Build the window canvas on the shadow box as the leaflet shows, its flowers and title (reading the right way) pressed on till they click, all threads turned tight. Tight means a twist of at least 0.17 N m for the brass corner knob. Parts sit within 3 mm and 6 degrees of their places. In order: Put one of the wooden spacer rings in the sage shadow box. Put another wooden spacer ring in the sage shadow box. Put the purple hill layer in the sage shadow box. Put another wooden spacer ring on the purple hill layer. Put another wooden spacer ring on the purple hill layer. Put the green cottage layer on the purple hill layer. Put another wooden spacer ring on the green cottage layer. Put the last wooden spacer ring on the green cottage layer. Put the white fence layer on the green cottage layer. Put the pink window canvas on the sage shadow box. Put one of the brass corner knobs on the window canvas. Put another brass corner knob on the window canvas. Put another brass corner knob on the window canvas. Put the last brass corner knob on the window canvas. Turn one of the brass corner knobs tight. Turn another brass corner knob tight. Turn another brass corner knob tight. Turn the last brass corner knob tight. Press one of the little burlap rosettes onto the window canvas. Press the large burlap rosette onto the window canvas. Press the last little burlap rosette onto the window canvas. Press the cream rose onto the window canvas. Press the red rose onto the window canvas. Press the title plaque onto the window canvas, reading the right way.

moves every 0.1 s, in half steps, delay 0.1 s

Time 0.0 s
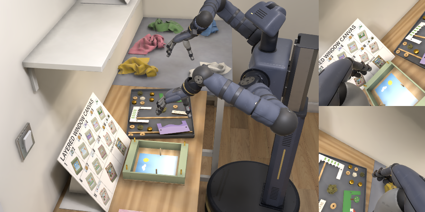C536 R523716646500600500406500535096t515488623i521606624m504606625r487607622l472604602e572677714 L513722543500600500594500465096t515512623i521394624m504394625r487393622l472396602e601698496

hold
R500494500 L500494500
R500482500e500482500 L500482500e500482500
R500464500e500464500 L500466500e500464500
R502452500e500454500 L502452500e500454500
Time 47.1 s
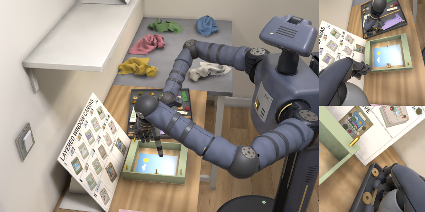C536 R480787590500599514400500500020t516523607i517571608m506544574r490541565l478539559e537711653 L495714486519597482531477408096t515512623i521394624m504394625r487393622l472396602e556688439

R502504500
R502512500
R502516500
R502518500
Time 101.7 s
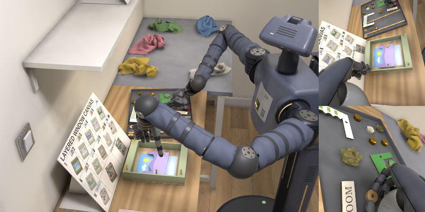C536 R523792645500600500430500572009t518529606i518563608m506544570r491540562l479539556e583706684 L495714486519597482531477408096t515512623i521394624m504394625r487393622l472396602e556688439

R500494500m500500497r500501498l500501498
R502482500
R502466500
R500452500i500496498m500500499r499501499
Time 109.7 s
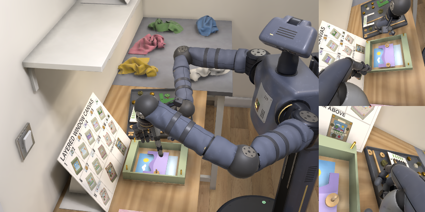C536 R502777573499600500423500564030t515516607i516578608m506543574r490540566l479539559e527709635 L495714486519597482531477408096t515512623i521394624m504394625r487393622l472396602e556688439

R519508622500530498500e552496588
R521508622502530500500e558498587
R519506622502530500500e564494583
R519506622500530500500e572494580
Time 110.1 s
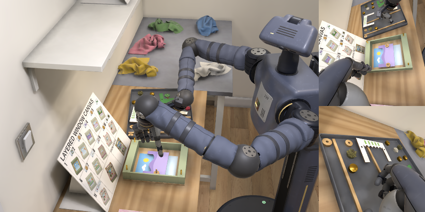C536 R507779600500600499440500580030t515516607i516578608m506543574r490540566l479539559e538707654 L495714486519597482531477408096t515512623i521394624m504394625r487393622l472396602e556687439

R519506622500530500500e579496576
R521506622502530498500e581492570
R519508622502530498500
R519508622500530500500
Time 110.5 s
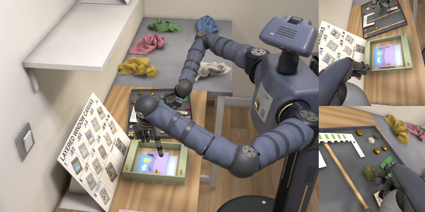C536 R511780626500600500459500591030t515516607i516578608m506543574r490540566l479539559e555706671 L495714486519597482531477408096t515512623i521394624m504394625r487393622l472396602e556687439

R519508620500530500500
R518504614502528500500
R515506595502524500500
R513508569500518500500
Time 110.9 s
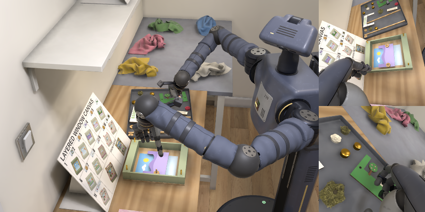C536 R515782651500600500479500598030t515516607i516578608m506543574r490540566l479539559e572705680 L495714486519597482531477408096t515512623i521394624m504394625r487393622l472396602e556687439

R507516543500510500500
R503530518
R500532502
R500518498
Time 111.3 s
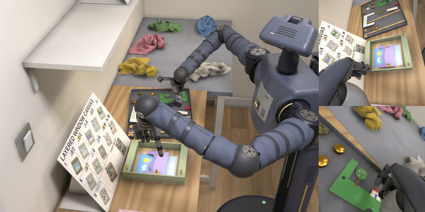C536 R517786661500600499488501599030t515516607i516578608m506543574r490540566l479539559e578705682 L495714486519597482531477408096t515512623i521394624m504394625r487393622l472396602e556687439

hold
hold
R500504500
R498510498502502500500
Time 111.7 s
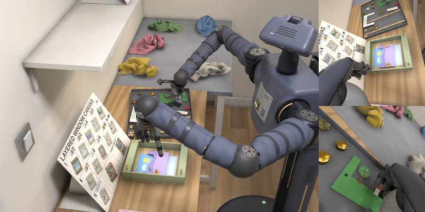C536 R517788661500600500488500599030t515516607i516578608m506543574r490540566l479539559e577706682 L495714486519597482531477408096t515512623i521394624m504394625r487393622l472396602e556687439

R498516498
R500518500
R500514500
R500510500
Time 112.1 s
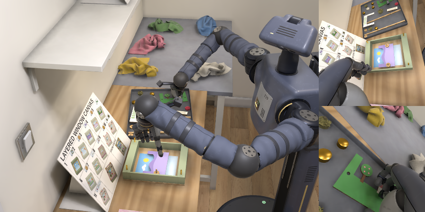C536 R517791661500600501488499599030t515516607i516578608m506543574r490540566l479539559e575707681 L494714486519597482531477408096t515512623i521394624m504394625r487393622l472396602e556687439

Rt501500500
hold
Rt501499500
hold
Rt501502500i500496500
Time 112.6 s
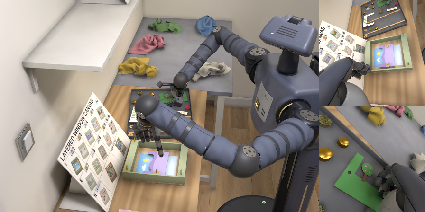C536 R517792661500600501489499599030t515516607i516579608m506543574r490540566l479539559e575707681 L495714486519597482531477408096t515512623i521394624m504394625r487393622l472396602e556687439

Rt502505500i501495500
hold
Rt501505500i501495500
Ri500495500
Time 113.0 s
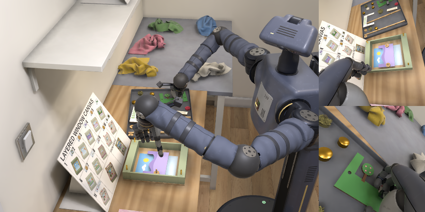C536 R516792661500600501489499599024t517520607i517574607m506543574r490540566l479539559e574707681 L495714486519597482531477408096t515512623i521394624m504394625r487393622l472396602e556687439

Ri500495500
Rt500499500i500499500
Rt500502499i501497499m500500498r500500498l500500499
Rm500500497r500500497l501500498
Rt500504499i500496499m500500497r500500497l501500497
Rm500500497r500501497
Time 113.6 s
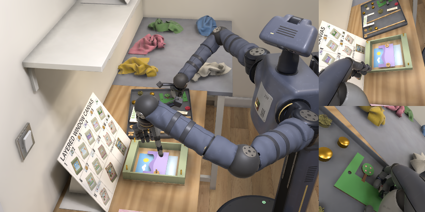C536 R516792661500600501489499599022t517521606i517571607m506544572r490540564l479539558e574707681 L495714486519597482531477408096t515512623i521394624m504394625r487393622l472396602e556687439

Rm500500497l500501498
hold
R502502500
R502494500
